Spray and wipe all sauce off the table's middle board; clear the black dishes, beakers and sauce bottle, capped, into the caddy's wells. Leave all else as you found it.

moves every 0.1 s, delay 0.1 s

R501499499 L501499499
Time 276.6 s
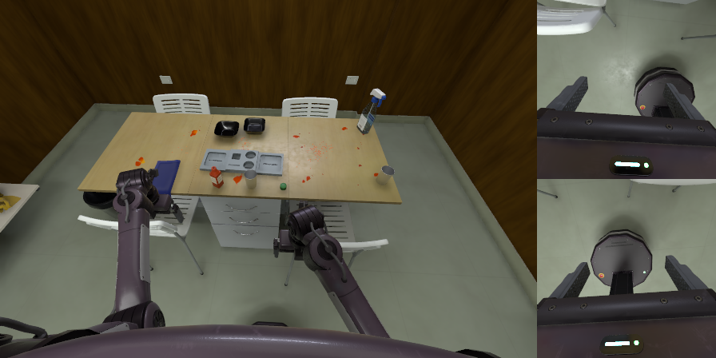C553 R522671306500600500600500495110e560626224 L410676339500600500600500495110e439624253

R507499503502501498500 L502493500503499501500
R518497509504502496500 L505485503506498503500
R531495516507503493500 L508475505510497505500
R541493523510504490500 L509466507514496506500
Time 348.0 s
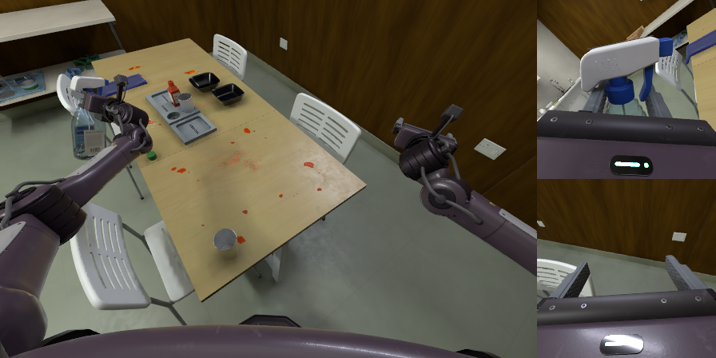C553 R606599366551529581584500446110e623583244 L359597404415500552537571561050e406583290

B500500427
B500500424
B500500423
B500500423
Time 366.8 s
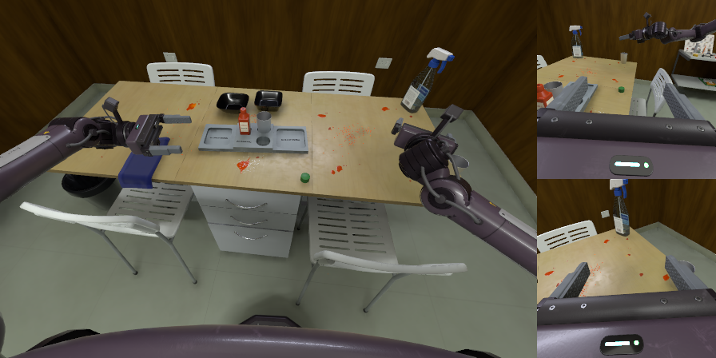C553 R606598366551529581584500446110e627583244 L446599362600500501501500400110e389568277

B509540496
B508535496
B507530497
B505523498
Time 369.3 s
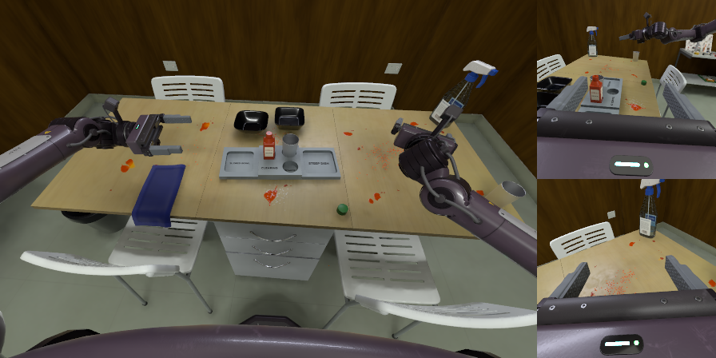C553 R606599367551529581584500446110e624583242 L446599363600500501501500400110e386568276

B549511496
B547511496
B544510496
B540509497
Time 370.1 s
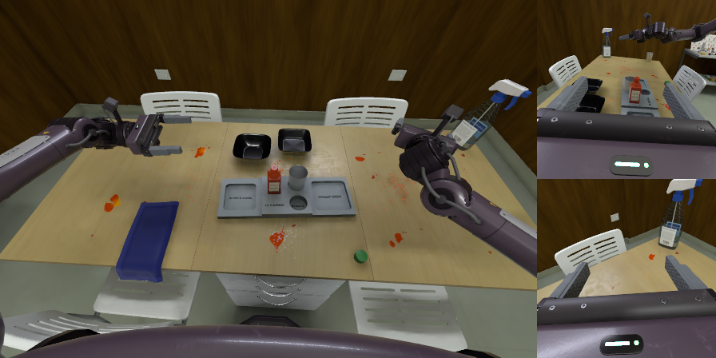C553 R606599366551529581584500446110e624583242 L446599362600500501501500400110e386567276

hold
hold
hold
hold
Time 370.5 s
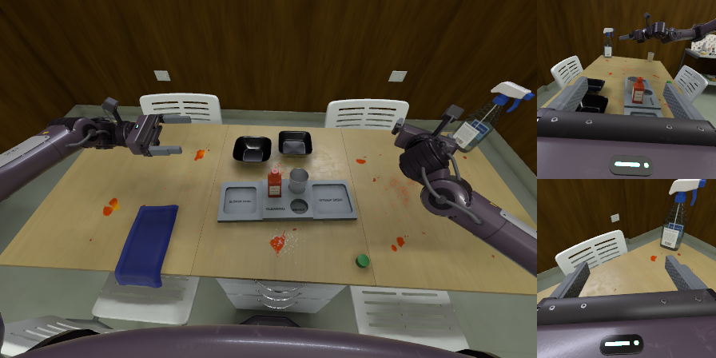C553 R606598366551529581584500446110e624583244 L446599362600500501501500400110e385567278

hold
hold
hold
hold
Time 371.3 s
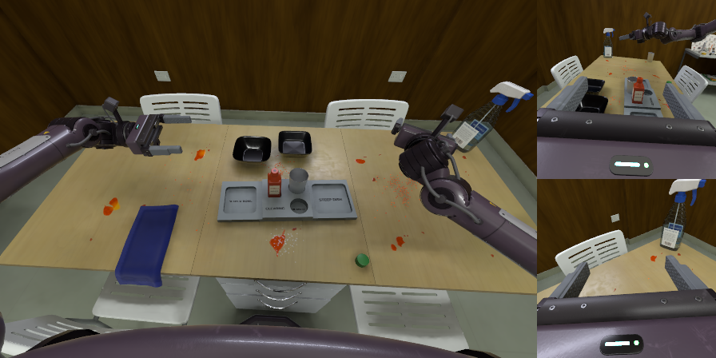C553 R606599366551529581584500446110e623583244 L446599362600500502502500400110e385568278

L488514482500493507500
L488514482499490511497
L488513482498489513500
L488512483498488513489
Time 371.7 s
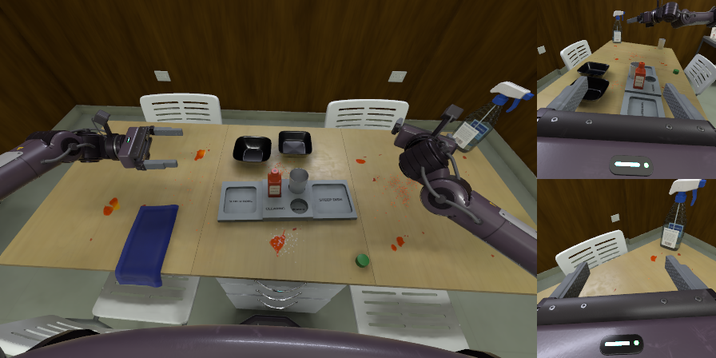C553 R606599366551529581584500446110e623583245 L441605355598513514514500401110e378567267

L488512483497488512500
L488512483497488512489
L488511483496488513500
L487512482495488512492
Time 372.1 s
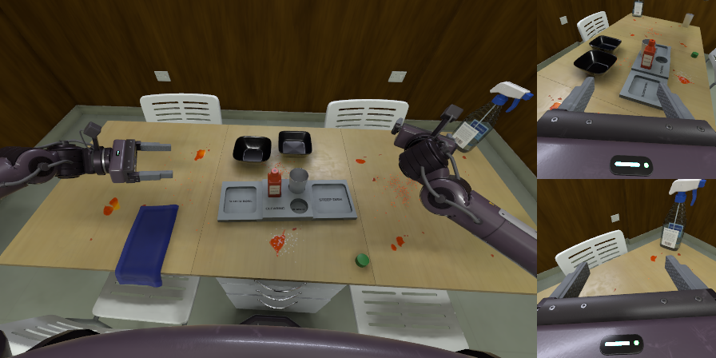C553 R606599366551529581584500446110e623583245 L435611348590532530532500405091e372560251

L486512482495488512500
L486513482495488512493
L487512482494488511500
L487512481493488511492
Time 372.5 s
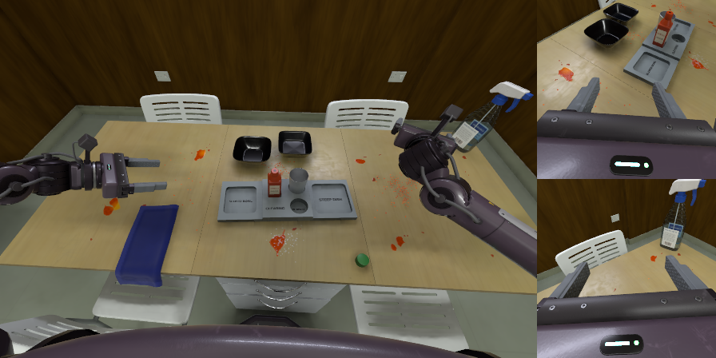C553 R606599367551529581584500446110e623583245 L429617341575551542549500413076e370550240

L486513481493488511500
L486514481492488511492
L486514482491488510500
L487514482491488510500
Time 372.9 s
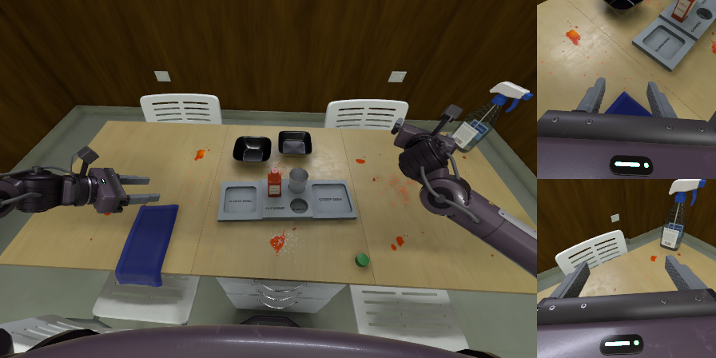C553 R606599367551529581584500446110e623583245 L423623333557567548565500424060e370543232

L487516483491488509500
L488517483491488509500
L489520485490488508500
L491521488489488508500
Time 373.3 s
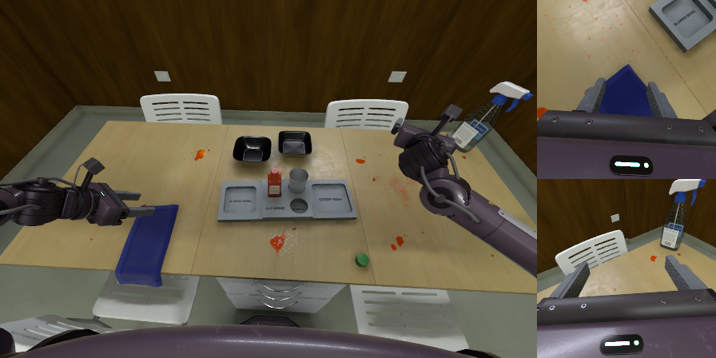C552 R606599367551529581584500446110e623583245 L417630326538580547578500437060e370540229

L494523492490489507500
L496524496491490506500
L499523500493493504500
L502520503496496503500
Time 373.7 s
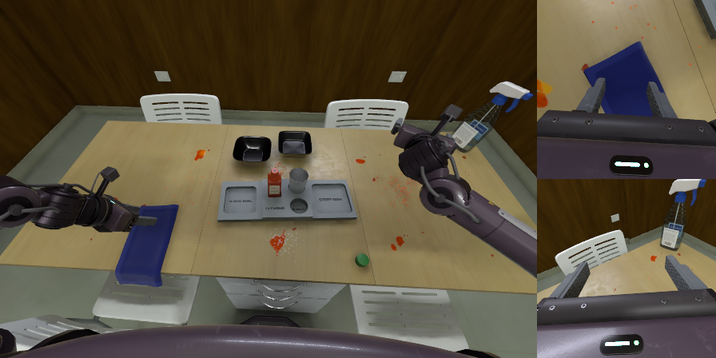C553 R606599367551529581584500446110e623583245 L415641323523589539587500450060e370544234

L502511503498498502500
hold
L500499499
hold
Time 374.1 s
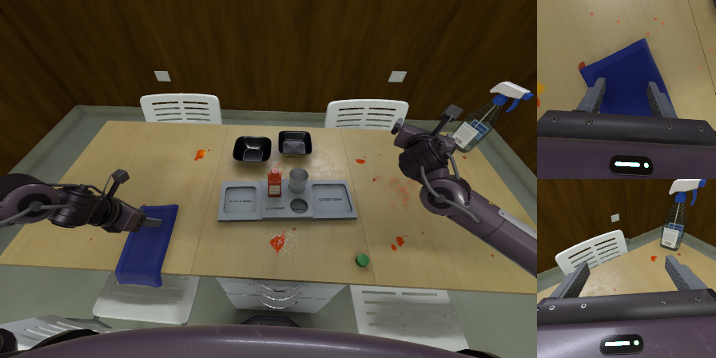C553 R606599367551529581584500446110e623583245 L415645325520591537588500453060e369549239

hold
L500501500
L501504500
L501505500
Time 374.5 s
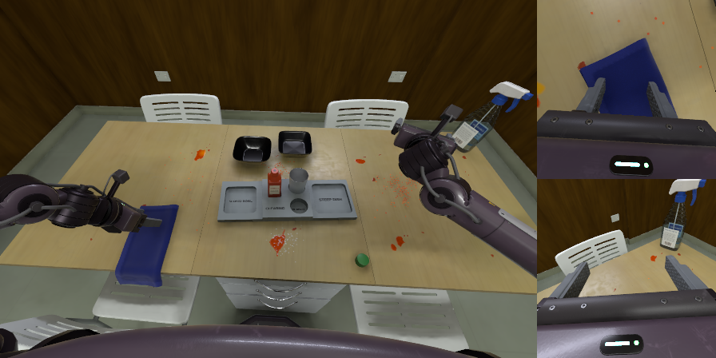C553 R606599367551529581584500446110e623583245 L415646325520591537588500452060e369549239

L501505500
L501505499
L500505499
L500505500500500499500
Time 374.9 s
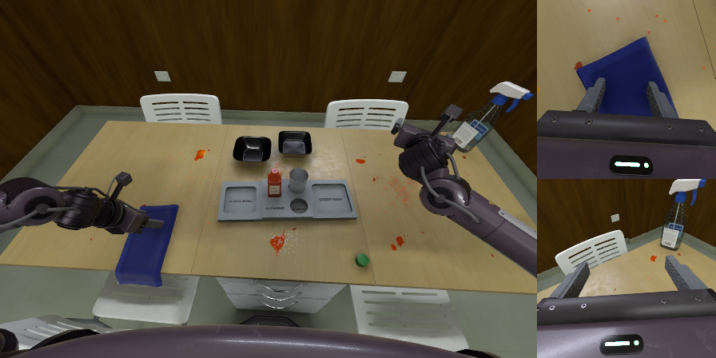C553 R606599367551529581584500446110e623583245 L415648325520591537588500452060e369551240

L500505500
L501505500
L501505499
L500505499
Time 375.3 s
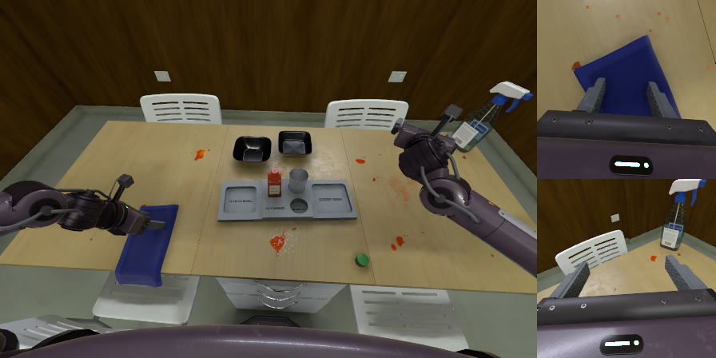C553 R606599367551529581584500446110e623583245 L415651325521591537588499452060e370552241

L500506499
L500499499
L500499499
hold
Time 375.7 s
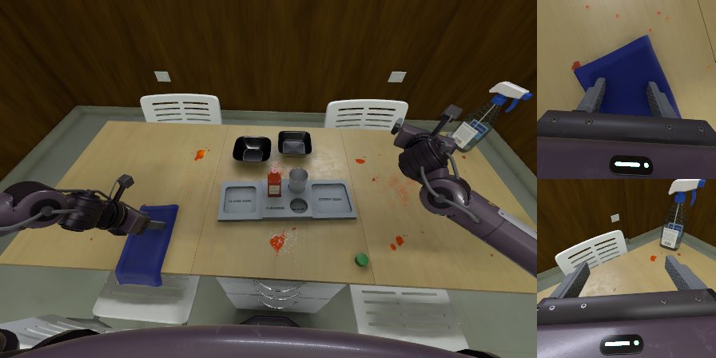C552 R606599367551529581584500446110e623583245 L415651326520591537588500452060e369552241

hold
hold
hold
hold
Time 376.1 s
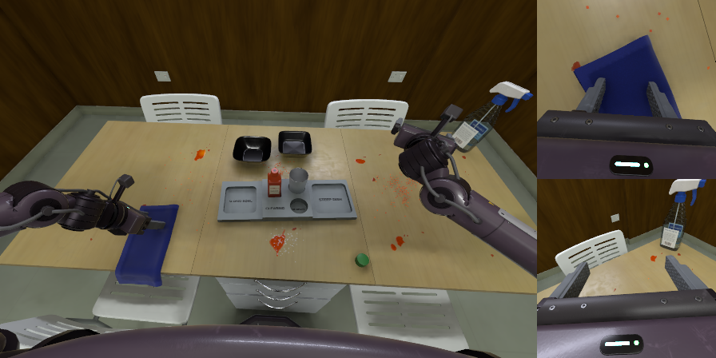C552 R606599367551529581584500446110e623583245 L415651326521591537588500452060e369552241

L500501499500500500490
L500501498500500500490
L500501498500500500490
L500501499
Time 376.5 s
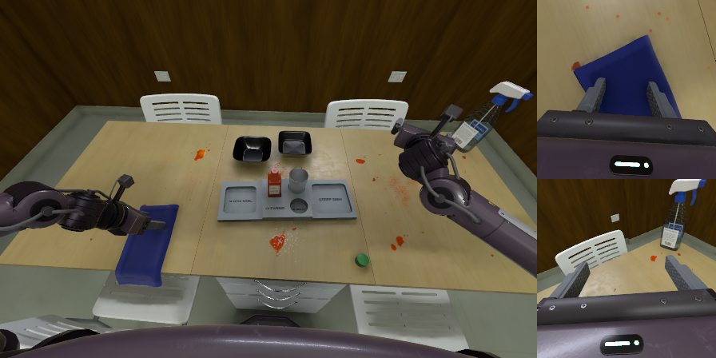C552 R606599367551529581584500446110e623583245 L415651325521590537588500452059e369552241

L500501499500500500490
L500501499500500500490
L500501499500500500490
L500501499500500500490
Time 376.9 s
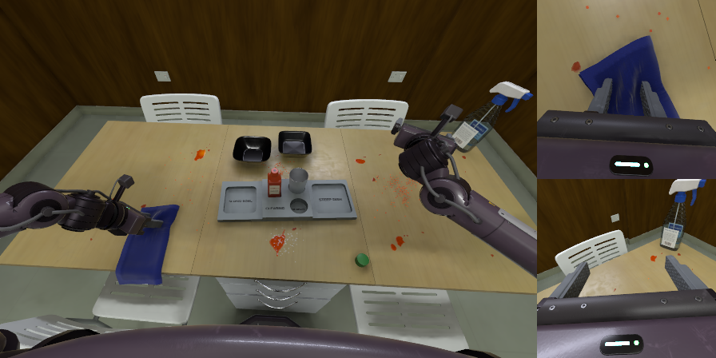C552 R606599367551529581584500446110e623583245 L415651326521590538588500452034e369552241

L500502499500500500490
L500501499500500500490
L500501499499500500490
L500502499499500500490
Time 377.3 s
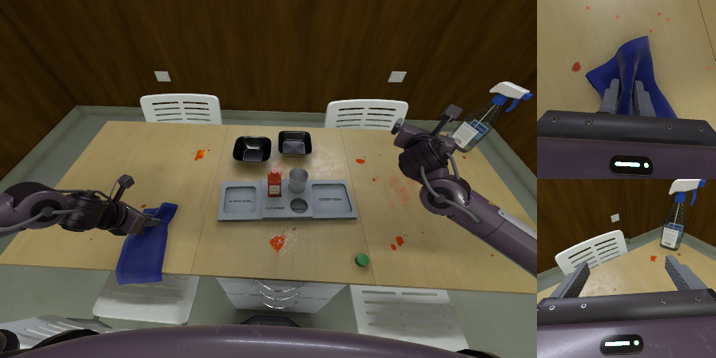C552 R606599367551529581584500446110e623583245 L415651326521590538588500452015e369552241

L500501499500500500493
L500501498500500500494
L500502498500500500495
L500502498500500500495
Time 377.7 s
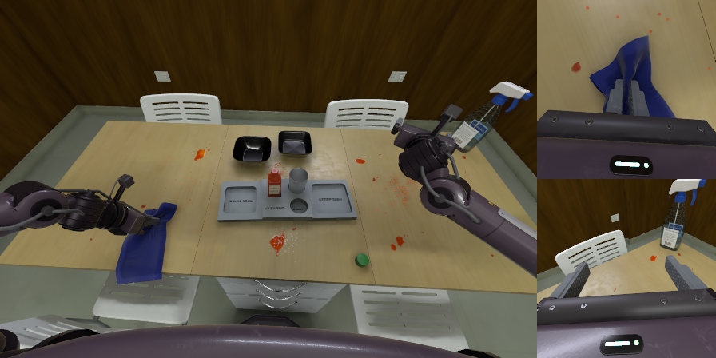C553 R606599367551529581584500446110e623583245 L415651326521590537588500452009e369552241

hold
hold
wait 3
L500491498
L500480498
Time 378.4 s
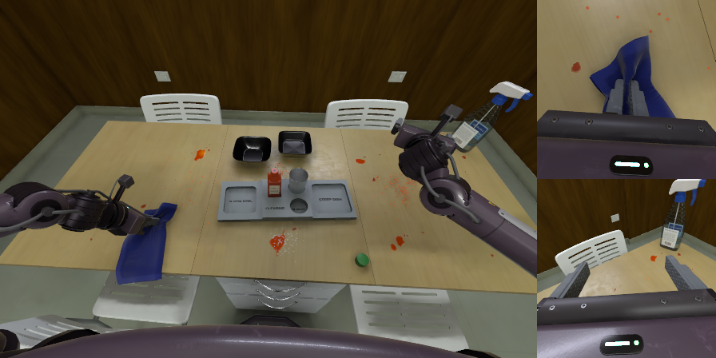C553 R606599367551529581584500446110e623583245 L415651325521590538588500452009e369552241

L500471500
L501464500
L503457498500501500500
L506452497500504500500
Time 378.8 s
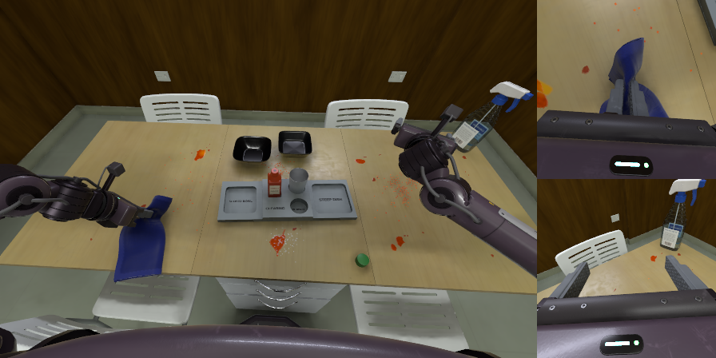C553 R606599367551529581584500446110e623583245 L416637325521590537588500452008e369548238

L516456495500509500500
L526464493500514501500
L536474491500517500500
L542482489499518500500
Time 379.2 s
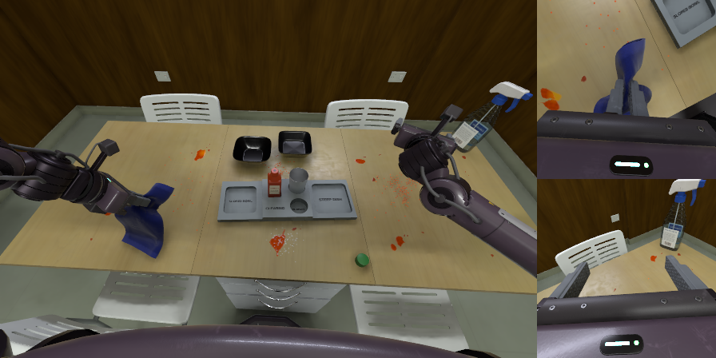C552 R606599367551529581584500446110e623583245 L424620323526590534580500439008e370545235

L545488487500519500500
L545492487500519500500
L546496487500519500500
L546498487500518500500
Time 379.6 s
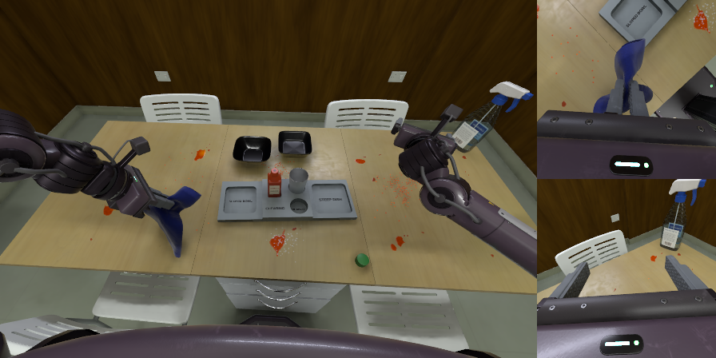C553 R606599367551529581584500446110e623583245 L444615318534591525560500420008e370552244

L546500486500519500500e511524538
L545501486500519500500e515522540
L545504486500519500500e518515541
L545506486500519500500e520507541
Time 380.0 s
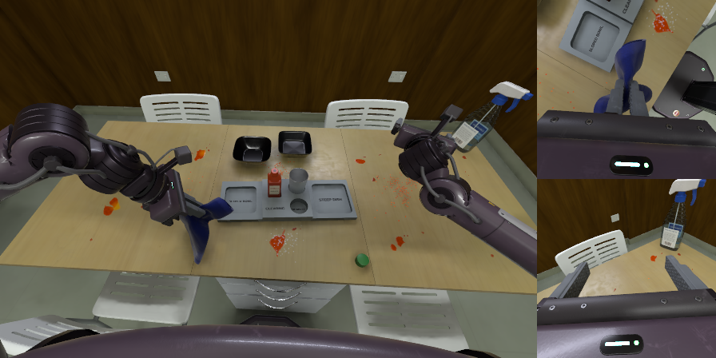C553 R606599367551529581584500446110e623583245 L464616312539591515535500406008e375562261

L544507487500518500500e522499541
L543510487500518500500e524495540
L542514487500519500500e526493538
L540518487500519500500e528502534
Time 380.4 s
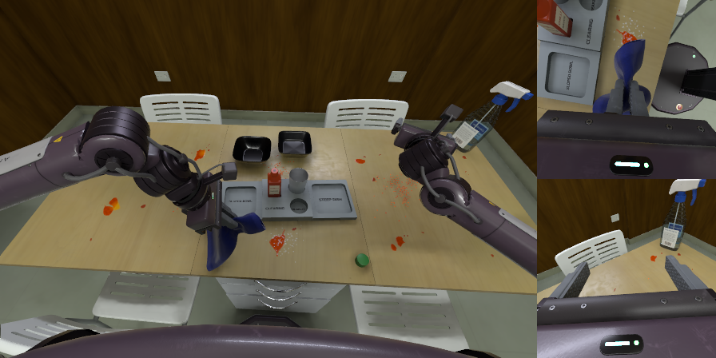C553 R606599366551529581584500446110e623583245 L483620307542591503508500400008e384563278

L535524488500518499500e528512527
L530530489500518499500
L522536492500517500500
L515540493500514500500
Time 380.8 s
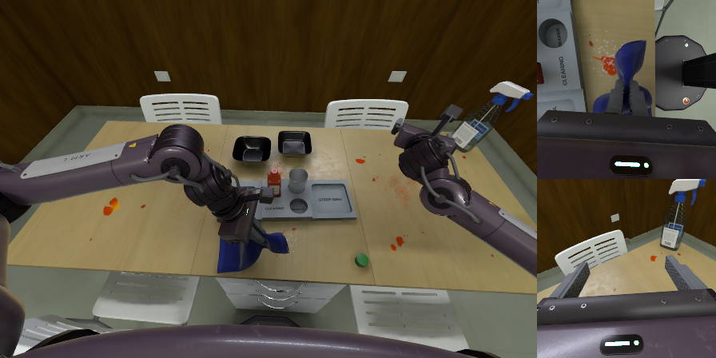C553 R606599366551529581584500446110e623583245 L498632302541591491480500402008e396566291

L507534496501509500500
L502524498
L499512499
hold
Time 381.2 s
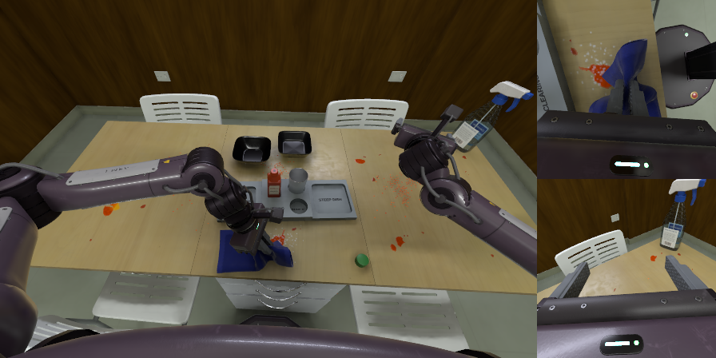C553 R606599366551529581584500446110e623583245 L501645301539591487469500405008e402573293

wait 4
L499499500
hold
hold
hold
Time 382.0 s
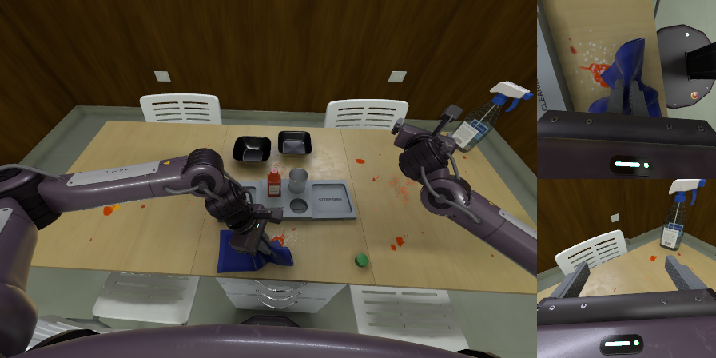C553 R606599366551529581584500446110e623583245 L501645301539591488470500405008e402574293

L499501499
L499503499500501499500
L499505499
L499506499
L499505499
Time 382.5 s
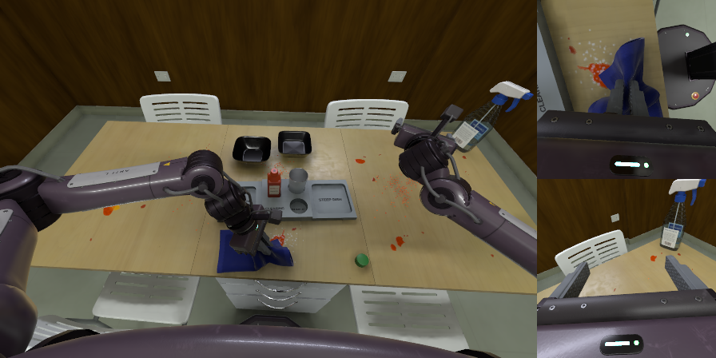C553 R606599366551529581584500446110e623583245 L501647301540591487469500405008e402574292

L499505499
L499505499
L499505499
L499506499
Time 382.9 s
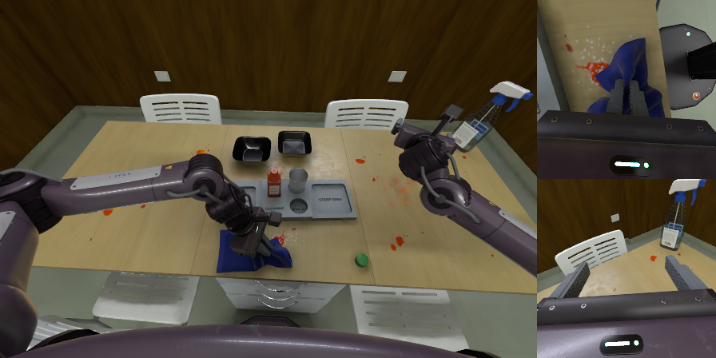C553 R606599366551529581584500446110e623583245 L501649301540591487469500405008e402575292

L499506499
L499499499500500500500
hold
hold
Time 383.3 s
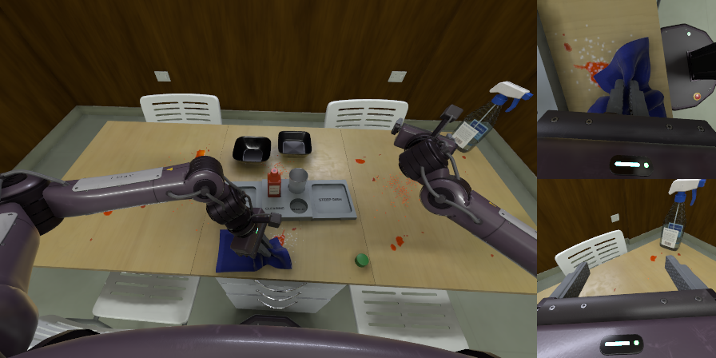C553 R606599366551529581584500446110e623583245 L501650301540591487469500405008e402576292

hold
hold
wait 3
L507501498
L517502498
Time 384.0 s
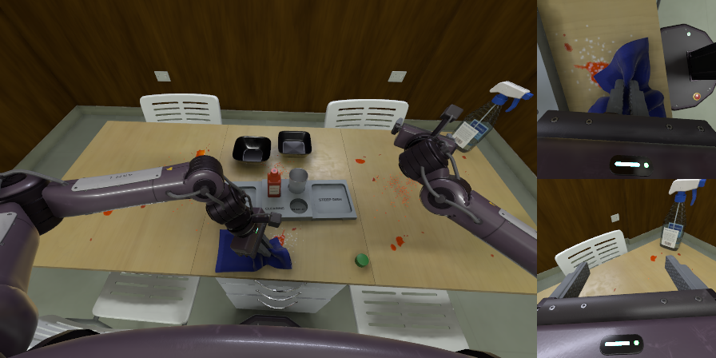C553 R606599366551529581584500446110e623583245 L501650301540591487469500405008e402576292

L527502498500501500500
L535501497
L539501499
L540502503
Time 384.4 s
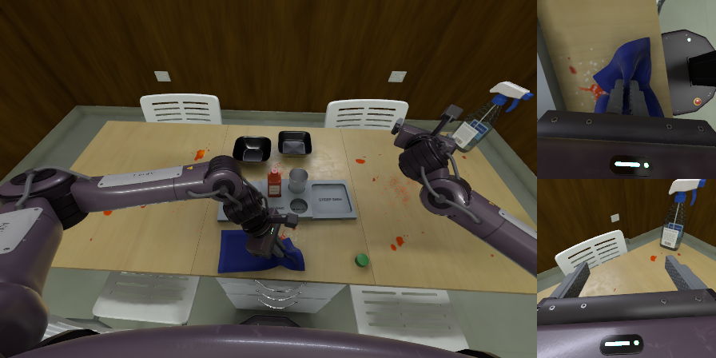C553 R606599366551529581584500446110e623583245 L511650301540591487469500405008e412578297

L529501512
L514501522
L492502521
L471502512
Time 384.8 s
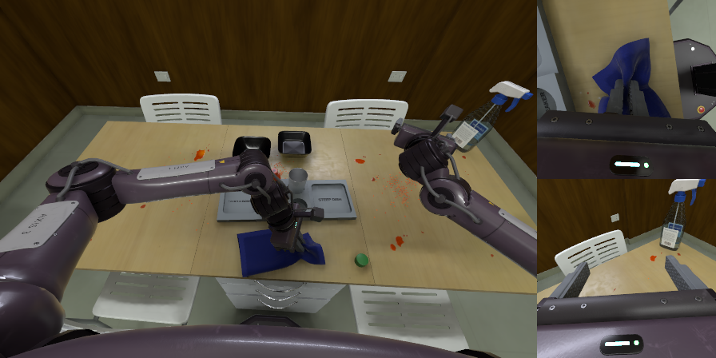C553 R606599367551529581584501446110e622583245 L523650306540591487469500405008e423579302

L459502504
L457502501
L464502505
L474503511
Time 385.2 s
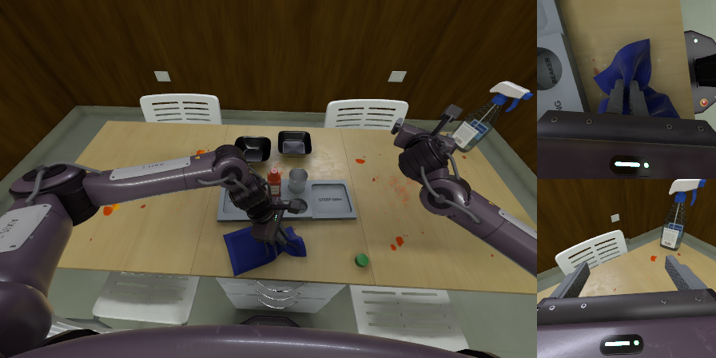C553 R606599366551529581584500446110e623583245 L510650309541590487469500405008e411578297

L494503516
L516502518
L532502513
L539502505
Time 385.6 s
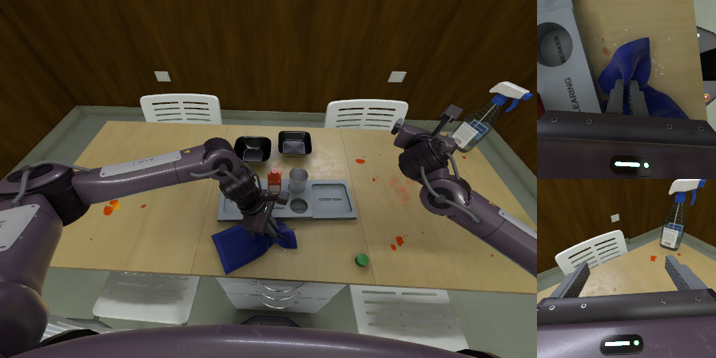C552 R606599367551529581584500446110e623583245 L507650316541590487469500405008e412577298

L541502499
L541502497
L540501497
L539502497
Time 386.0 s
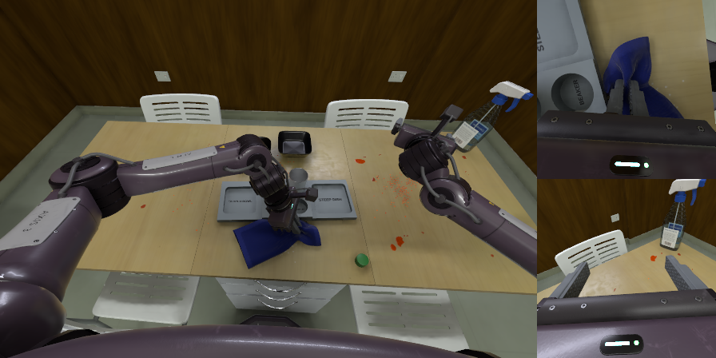C553 R606599366551529581584500446110e623583245 L524650317540591487469500405008e427578303

L533502497
L525502497
L515502498
hold
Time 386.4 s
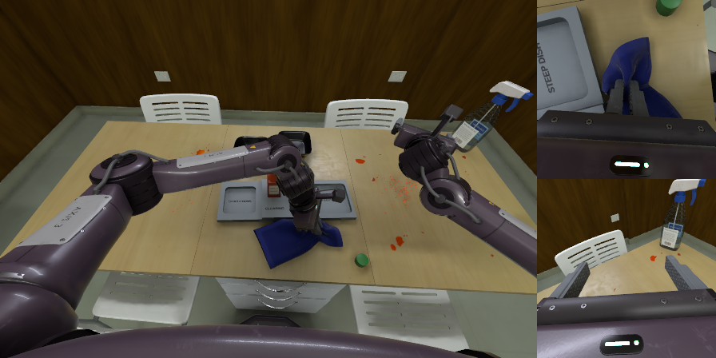C553 R606599366551529581584500446110e623583245 L538650316540591487469500405008e440579305

L501502499
hold
hold
L499494499
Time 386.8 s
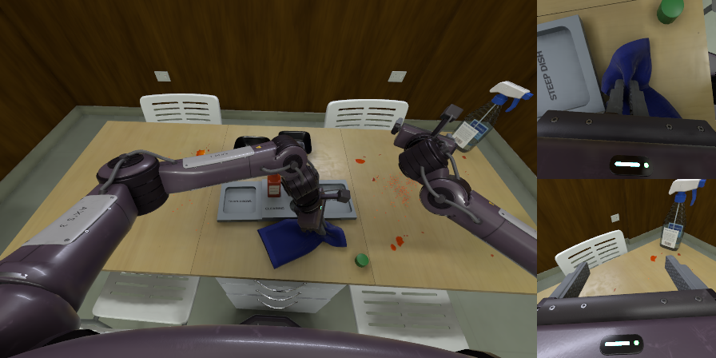C553 R606599366551529581584500446110e623583245 L540650316540591487469500405008e442579305

L499483499
L499471499
L499462499
L498455498500499500500e499476507
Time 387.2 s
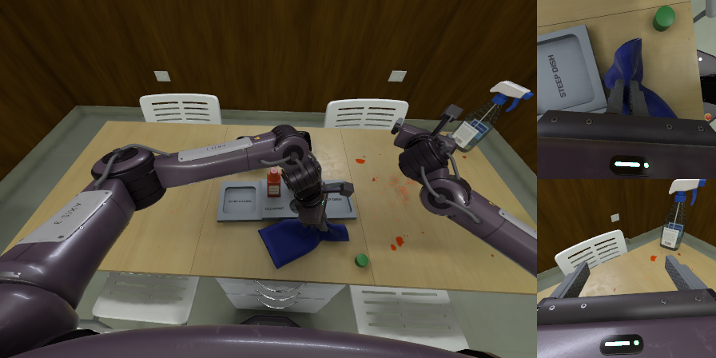C553 R606599366551529581584500446110e623583245 L540642316540591487469500405008e441576305

L495449499500497500500e494462509
L489446499500494500500e486452508
L482448498499490500500e479451504
L474452498499487500500e471456499
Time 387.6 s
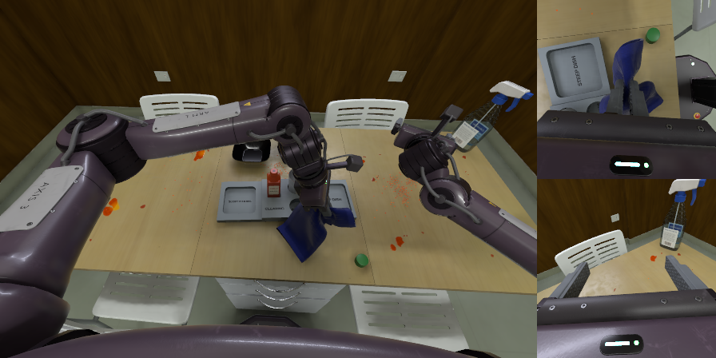C553 R606599366551529581584500446110e622583245 L537620316541591490476500403008e437561309

L466457498500485500500e464462493
L458465497500484500500e458473488
L454471496500484500500e457476483
L451476496500485500500e455479478
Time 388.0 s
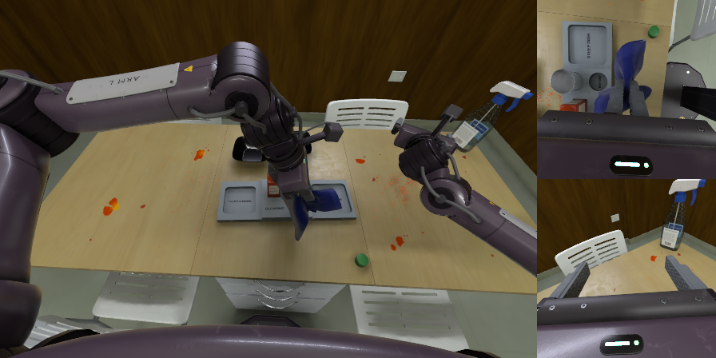C553 R606599366551529581584500446110e623583245 L521602315543591500499500400008e421544306

L448481496499485500500e454488474
L446485496499484500500e454494470
L445489496500484500500e456492464
L445492496500484501500e458497462
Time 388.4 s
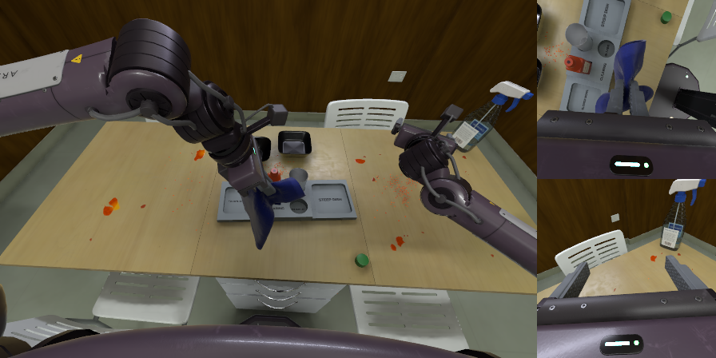C553 R606599366551529581584500446110e623583245 L499594314542590510522500403008e400538294

L444494496499484501500e461505460
L444496496500485500500e464509455
L444499496500485500500
L444501495500484500500
